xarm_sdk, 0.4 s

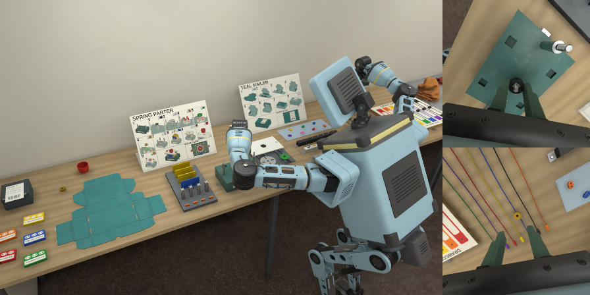R 533 -571 979, 0 0 -100, 48 88 0, 40. L 522 347 904, -1 1 -100, 98 20 -1, 26. Base. Camera -564 1241 2002, 66 -48 -58, -59 -80 -1
right.set_servo_cartesian([532.7, -571.3, 979.2, -179.9, -0.2, 151.6])
right.set_gripper_position(307)
left.set_servo_cartesian([521.5, 346.8, 904.1, -179.7, -0.5, 101.8])
left.set_gripper_position(203)
base.move(0.0, 0.0, 0.0)

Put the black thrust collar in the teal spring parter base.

right.set_servo_cartesian([532.6, -571.3, 979.6, -179.9, -0.2, 151.6])
left.set_servo_cartesian([521.0, 346.5, 893.3, -179.7, -0.5, 101.8])
left.set_gripper_position(109)
base.move(0.0, -0.3, 0.0)
